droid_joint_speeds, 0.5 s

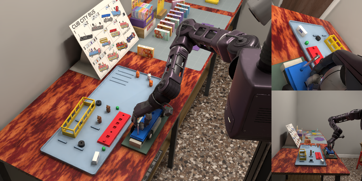R joints 63 60 -104 132 14 -66 87, 388 -157 77, 0 1 -100, 99 12 0, 11, tips 12 27 104, 20 52 105, 5 51 105, -9 36 49, -18 35 44. Torso joints 704. Base. Camera 332 675 987, 7 -75 -66, -100 -10 0

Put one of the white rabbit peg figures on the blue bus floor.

[-0.04, -0.02, 0.00, -0.04, -0.04, 0.01, 0.03, 1.00, -0.003, -0.005, 0.003, 0.002, 0.001, 0.001, 0.000, 0.000, 0.000, 0.000, 0.000, 0.003, 0.001, -0.002, 0.000, 0.000, 0.000, 0.000, 0.000]
